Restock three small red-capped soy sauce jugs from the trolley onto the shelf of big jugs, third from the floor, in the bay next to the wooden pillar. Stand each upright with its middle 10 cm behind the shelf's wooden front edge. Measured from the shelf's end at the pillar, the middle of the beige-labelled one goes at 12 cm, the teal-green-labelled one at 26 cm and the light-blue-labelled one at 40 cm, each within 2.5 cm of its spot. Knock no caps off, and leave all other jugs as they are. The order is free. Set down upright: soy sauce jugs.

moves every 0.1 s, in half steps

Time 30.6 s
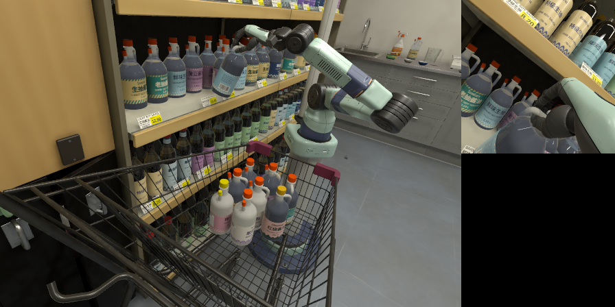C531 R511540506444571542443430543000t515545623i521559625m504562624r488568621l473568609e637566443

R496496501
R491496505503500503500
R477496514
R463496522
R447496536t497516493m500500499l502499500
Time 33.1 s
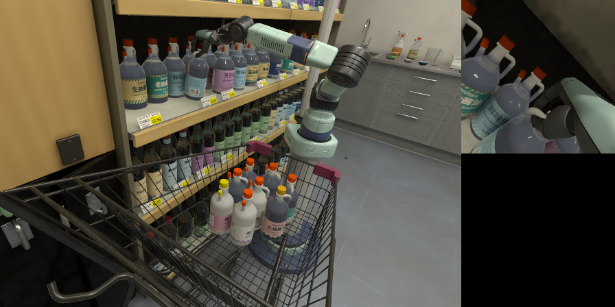C531 R471552529464586537428449547000t515545623i520557625m504561623r488568621l473568609e595537454

R477504476513500487500
R484504484510500492500
R491504490507500496500
Rt499516493r499498500l501497499
hold
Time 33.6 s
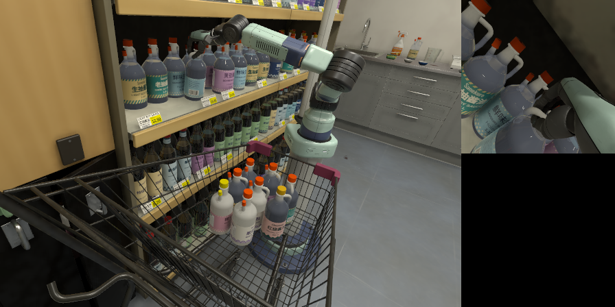C531 R468553527469585542425451545000t515545622i520558625m504562623r487568621l472567609e591540453

hold
Rt500495501i500505500m500506499r500508500l502508500
Rt502484503i499505500r501511502l503507500
Rt504483503i499512503m501509502r501512502l502511500
R500504500497500499500t506480503i499512502m501511503r500512501l503511499
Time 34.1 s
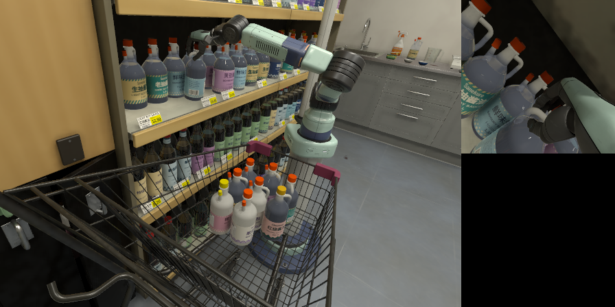C531 R468553527469585542425450544020t518533624i520568627m505570624r488581623l474578609e591541453

Rt501482502i500512502m501511503r499512500l502511498
Rt497496501i500512501m500512502r499512500l503511497
Rt496506499i500512500m500512501r499512499l501510497
Rt497511499i500512500m500512501r499512498l500510497
Ri500512499m500512500r499512498l498510497
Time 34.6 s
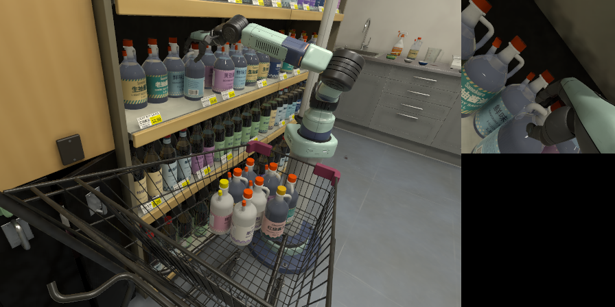C531 R468553527469586541425452545042t516531625i519588628m505590627r486601622l475596604e591540453

Ri501512499m500512500r499512497l496509497
Ri501512497m500512499r499512496l493509496
Ri501511497m500512498r499512496l492508496
Ri500510497m500512498r499511495l495508495
Rt500501500i501512496m499512497r499511494l499508494
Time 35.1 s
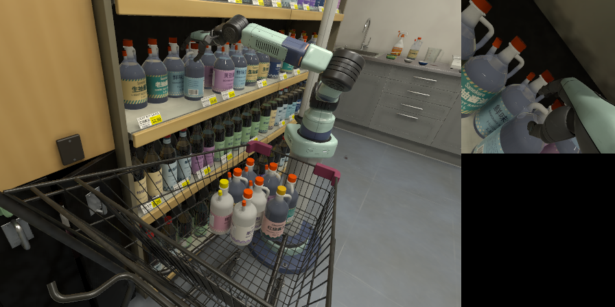C531 R468553527469586541425451545060t515533625i520606624m506610625r485620615l466610598e591540453

R500500500501500504500i501510496m499512497r500510494
R502500499502500508500i502507497m499512496l501503498
R504502499506498517500i501506497m499512495r500504498l501500500
R508504498507498529500i501505497m500509496r500503499l501500500
R510504497510496539500i501505497m500506498r500503499
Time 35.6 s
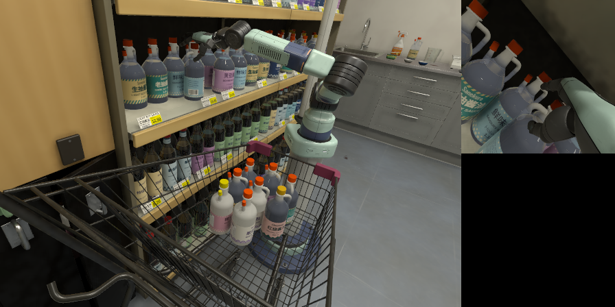C531 R468553526460580544431442543072t515534625i522616620m504628618r484630610l467614595e593543451

R511504496512496544500m500504499r500503498l500501500
R513502496513496546500m500503499r500503498
R513502496513498546500i500505497m500503499
R515502493510498539500t500501499m500503499
R516502491507498529500t499499499m500503499
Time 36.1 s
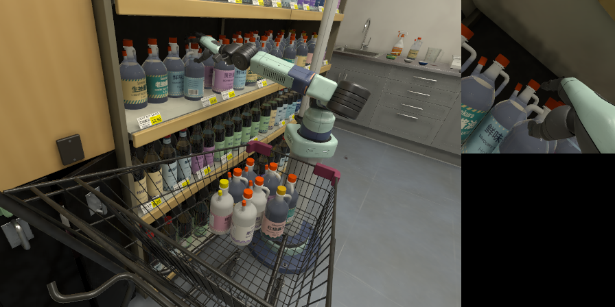C531 R470553526437560549451420535075t515535624i523617619m504633617r484634608l467615595e598559444

R517500488t499499500m500503499
R517498488t500499500m500503499
R514498491
R509498495501500502500
R505500496
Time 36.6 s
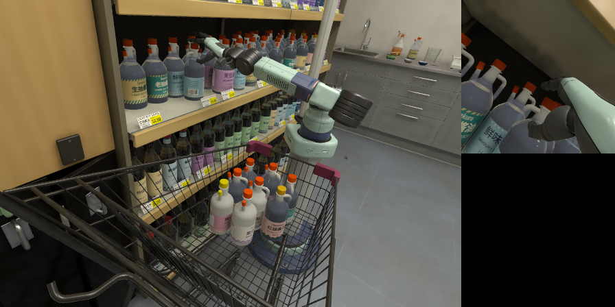C531 R473552524434556549455417534079t515533624i522617619m504637616r484634608l467615595e601565442

hold
hold
Rt500499500
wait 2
R503492497
R508486493
R524476482499500498500
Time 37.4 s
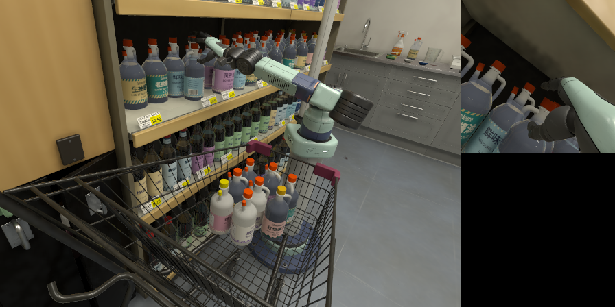C531 R473552523433556549455417534080t515532624i523618619m504637616r484634608l467615595e601566441

R543472469499500496500
R570474450496500495500e570524490
R592480434495500491500
R607486421492500490500
R611490420492500490500
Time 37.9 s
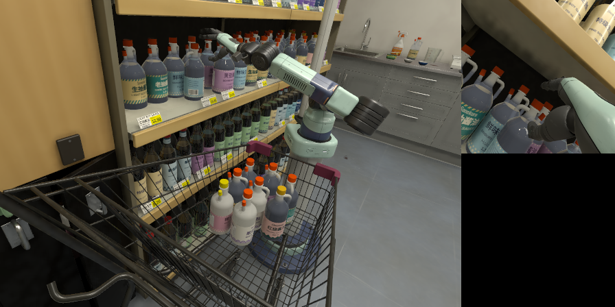C531 R487547513436560547452420536080t515532624i522618619m504637616r484634608l467615595e616570439

R601494427493500492500t500501500
R582496442496500493500
R553498464
R527498481499502496500
Rt499499500
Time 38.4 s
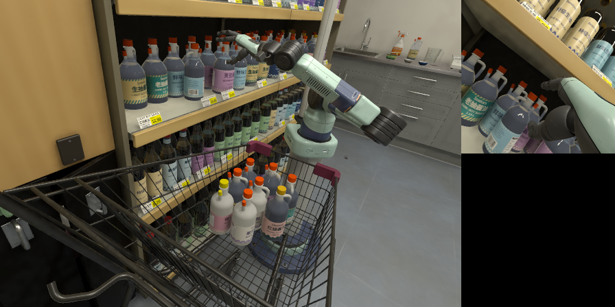C531 R503546501438564546449423538079t515533624i523618619m504637616r484634608l467615595e631577440

R501500497
hold
hold
hold
R505506496499498498500t500482501i499486506m500475509r503474513l503490507
R512514492499496496500t501480501i498476507m500458510r503461514l505481512
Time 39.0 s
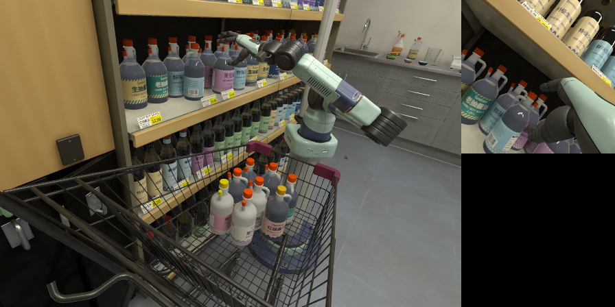C531 R503547501439565545448424539076t514523625i522608623m504621622r486618617l469609599e631577440

R529530484498494492500t501484500
R543546476496492489500i500488500r501483502e561510512
R560566464495488485500i500491499m500489499r500487500l501493503e585516521
R572580458492486482500i500489500m500489500r500488500l500492503e602516530
R583590452491484478500t500498500i500494500m500489500r500495500l500492502e614516541
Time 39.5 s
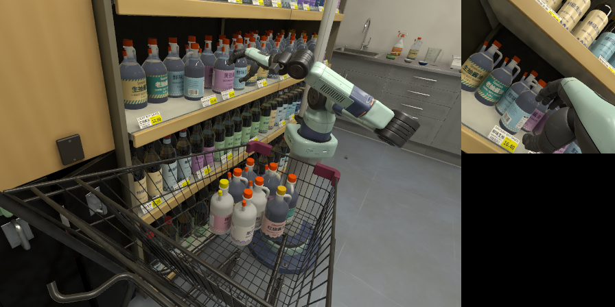C531 R514559494442572538438430537058t515512625i521585625m504587625r488585622l472590609e645579443

R589596450490482476500t500499500i500495500m500495500r500496500l500493501e617516548
R590598448491482473500t500501500i500499500m499500500r500497500l500496500
R590600448491482473500t500511499i500494500m500499500l500498500
R590600448491482473500t500503500i500497500m500498500
R590600448492482475500t500497500i501500500
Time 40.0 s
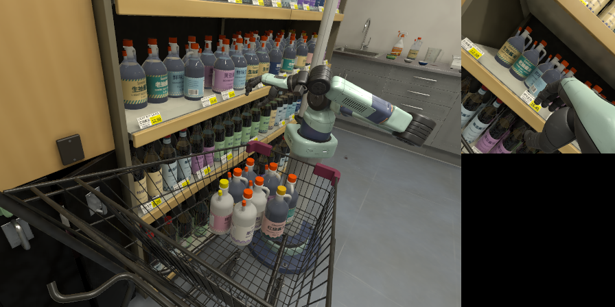C531 R533580483452583526423445532049t515517624i521579625m504582625r488582622l472585609e668583454

R590600448492482475500i500502500e594518575
R590600448492482475500i500502500e586516577
R590600448489482474500e580512577
R590600448489482474500e574508579
R590600448489482474500e566504580
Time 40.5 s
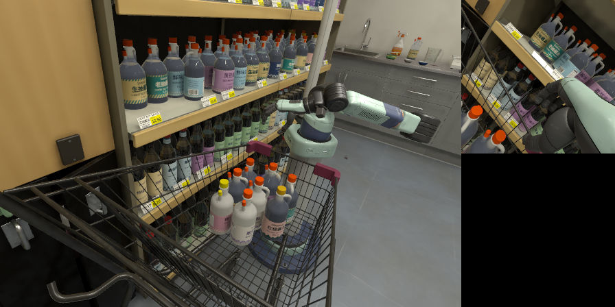C531 R551601471464592515411461524054t515512625i521582625m504582625r488582622l472584609e687587470

R590600446491482473500e561502577
R590600448491482473500e554498575
R588598448492482475500e546496571
R585596449492482475500e541494567
R581590453493482477500e534492558
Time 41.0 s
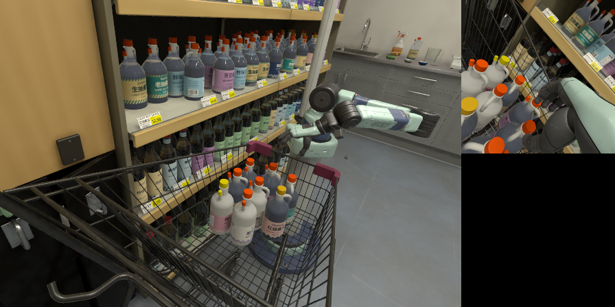C531 R570621460479598506403478514054t515512625i521582625m504582625r488582622l472584609e698588485

R569578459493486479500
R557562467493488483500
R539544477494492489500
R523526486
R510512492499498496500
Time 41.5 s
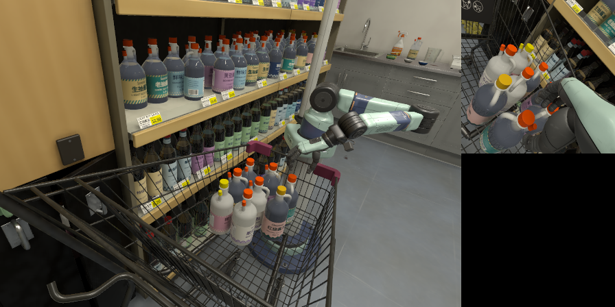C531 R580632454487599501401487508054t515512625i521582625m504582625r488582622l472584609e702586492

hold
R502502499
hold
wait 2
R497504497
R491510492500498500500
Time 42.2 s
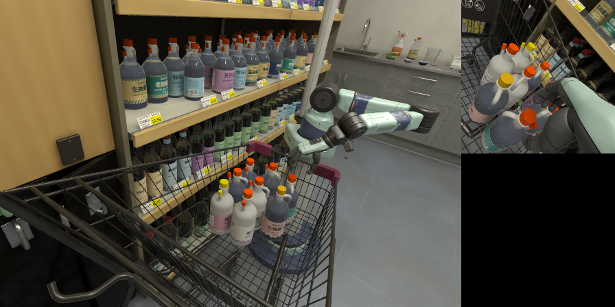C531 R580633454488599501401488508054t515512625i521582625m504582625r488582622l472584609e702586492

R483524487500496500500
R480536483e487514473
R478550484501496502500e484522471
R481558485501496502500e486528477
R486562490e490528482
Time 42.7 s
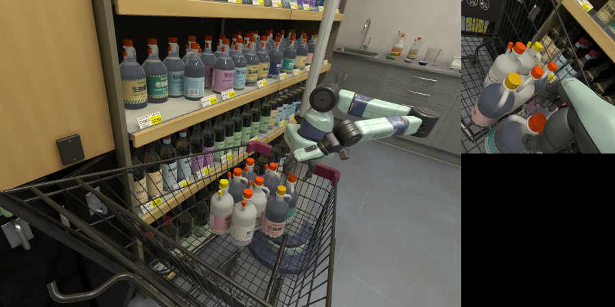C531 R576640451488599501401488505054t515512625i521582625m504582625r488582622l472584609e699589487

R494564494500498500500e492528490
R497558499e497528497
R500552500e497524499
R500538500e497518499
R500526500e498512501
